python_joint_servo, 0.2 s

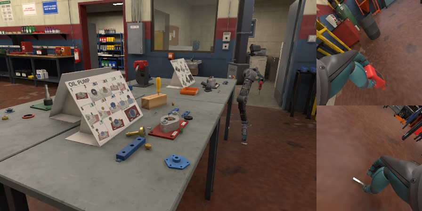R joints -30 18 -26 60 -20 -53 160, 3 -356 66, 5 11 -99, -40 -91 -12, 36, tips 15 21 125, 21 72 126, 4 72 125, -12 73 122. L joints 41 59 -35 124 60 -78 24, 500 221 691, 0 0 -100, -91 42 0, 36, tips 15 -21 124, 22 -71 125, 4 -72 125, -12 -65 122. Torso joints 14. Base. Camera -1407 -2591 1237, 12 95 -29, 99 -12 1
right.servo_j([-0.517, 0.312, -0.455, 1.048, -0.345, -0.917, 2.799])
right.gripper.move(0.036)
right.move_thumb(0.015, 0.021, 0.125)
right.move_index(0.021, 0.072, 0.126)
right.move_middle(0.004, 0.072, 0.125)
right.move_ring(-0.012, 0.073, 0.122)
left.servo_j([0.714, 1.022, -0.604, 2.162, 1.047, -1.354, 0.425])
left.gripper.move(0.036)
left.move_thumb(0.015, -0.021, 0.124)
left.move_index(0.022, -0.071, 0.125)
left.move_middle(0.004, -0.072, 0.125)
left.move_ring(-0.012, -0.065, 0.122)
torso.move(0.014)
base.move(0.000, 0.000, 0.000)

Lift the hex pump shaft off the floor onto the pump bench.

right.servo_j([-0.491, 0.283, -0.441, 0.993, -0.374, -0.902, 2.802])
right.gripper.move(0.024)
right.move_thumb(0.015, 0.027, 0.125)
right.move_index(0.021, 0.066, 0.126)
right.move_middle(0.004, 0.067, 0.125)
right.move_ring(-0.012, 0.068, 0.122)
left.servo_j([0.717, 1.022, -0.604, 2.159, 1.049, -1.355, 0.423])
left.gripper.move(0.021)
left.move_thumb(0.018, -0.061, 0.109)
left.move_index(0.020, -0.047, 0.117)
left.move_middle(0.004, -0.058, 0.120)
left.move_ring(-0.011, -0.063, 0.121)
